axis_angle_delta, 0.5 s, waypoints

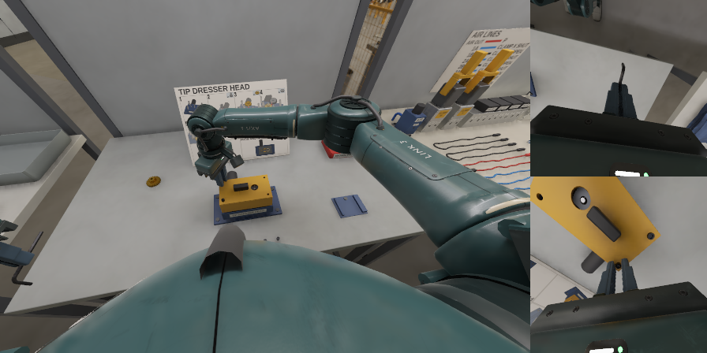R 472 61 964, 0 1 -100, -84 53 0, 12. L 277 422 1048, 0 0 -100, -1 100 0, 4. Base. Head -10 50. Camera 105 -13 1398, 63 -11 -77, -17 -99 0

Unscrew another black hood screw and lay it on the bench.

right position: 0.0 0.0 0.0; rotation: 0.00 0.00 -1.00 52.0; gripper: 1.6
left position: 0.0 0.0 0.0; rotation: 0.36 0.10 0.93 0.3; gripper: 0.0
base: 0.0 0.0 0.0
head: -0.1 -0.1
